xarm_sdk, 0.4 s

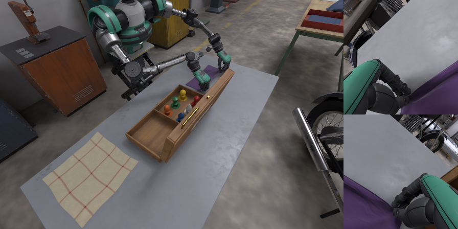R 586 8 18, 0 1 -100, 100 -5 0, 0, tips 15 40 124, 24 51 126, 6 52 125, -10 43 56, -22 42 51. L 600 258 17, 0 0 -100, -100 5 0, 0, tips 15 -36 125, 25 -47 125, 6 -49 125, -10 -43 56, -22 -42 51. Base. Camera 923 -733 681, -42 51 -75, 80 59 -5
right.set_servo_cartesian([586.5, 7.6, 17.7, 180.0, -0.3, 87.0])
right.set_gripper_position(0)
right.move_thumb(14.6, 39.6, 124.5)
right.move_index(24.1, 50.5, 125.5)
right.move_middle(6.3, 52.1, 125.5)
right.move_ring(-10.1, 42.6, 55.8)
right.move_little(-21.7, 41.5, 50.8)
left.set_servo_cartesian([600.3, 258.2, 16.5, 179.9, 0.1, -92.9])
left.set_gripper_position(0)
left.move_thumb(14.8, -36.0, 124.7)
left.move_index(24.9, -47.0, 124.7)
left.move_middle(6.3, -49.4, 125.0)
left.move_ring(-10.1, -43.1, 55.9)
left.move_little(-21.9, -41.6, 50.9)
base.move(0.0, 0.0, 0.0)

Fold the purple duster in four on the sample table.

right.set_servo_cartesian([587.2, 7.7, 16.8, 180.0, -0.2, 87.0])
right.set_gripper_position(188)
right.move_thumb(14.9, 28.5, 124.3)
right.move_index(23.6, 65.8, 125.6)
right.move_middle(6.0, 64.9, 125.3)
right.move_ring(-10.0, 40.8, 63.5)
right.move_little(-21.2, 39.9, 57.0)
left.set_servo_cartesian([600.1, 259.4, 12.6, 179.8, 0.1, -92.8])
left.move_thumb(16.8, -55.9, 117.5)
left.move_index(21.1, -38.8, 120.9)
left.move_middle(5.4, -41.6, 120.8)
left.move_ring(-10.2, -43.4, 55.7)
left.move_little(-21.2, -40.8, 51.6)
